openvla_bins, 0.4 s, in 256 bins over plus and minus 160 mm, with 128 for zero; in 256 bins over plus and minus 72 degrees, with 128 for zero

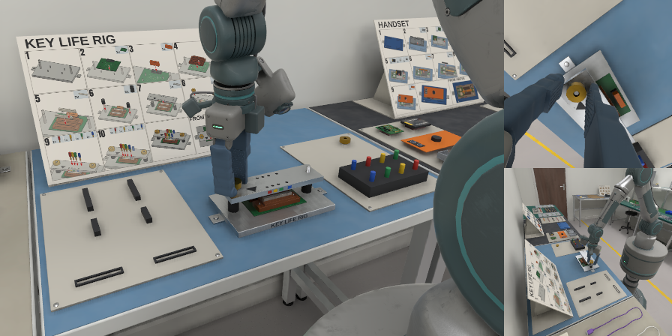R -26 16 694, 1 85 52, 38 -49 78, 36. Base. Camera 396, 2 -89 -45

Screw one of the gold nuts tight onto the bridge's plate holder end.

117 129 127 130 51 88 102 128 128 128
